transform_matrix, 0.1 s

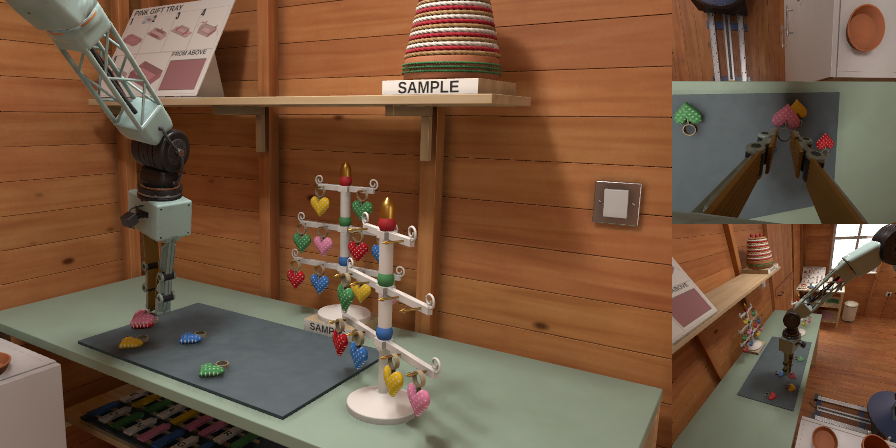R 900 319 114, 7 18 -98, 15 97 18, 26. Base. Camera 81 -736 510, 80 57 -17, 58 -81 1
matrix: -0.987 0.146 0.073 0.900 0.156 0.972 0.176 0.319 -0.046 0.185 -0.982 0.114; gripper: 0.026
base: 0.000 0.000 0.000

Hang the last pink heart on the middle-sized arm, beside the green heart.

matrix: -0.963 0.181 0.199 0.898 0.216 0.962 0.169 0.271 -0.161 0.206 -0.965 0.127; gripper: 0.011
